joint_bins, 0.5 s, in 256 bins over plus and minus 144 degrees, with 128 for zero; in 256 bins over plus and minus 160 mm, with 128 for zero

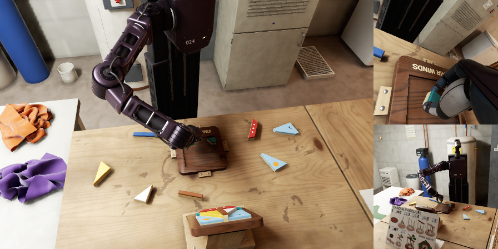R joints 85 53 -109 90 127 -72 -104, 415 -195 66, 0 1 -100, -62 79 1, 9, tips 13 23 104, 13 53 106, 6 38 53, -9 36 47, -18 35 42. Torso joints 721. Base. Camera 908 -470 874, -55 30 -78, 47 88 0

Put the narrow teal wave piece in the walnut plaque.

134 123 117 131 127 123 111 0 128 128 128 128 128 128 128 128 128 128 128 128 128 128 128 128 128 128 128
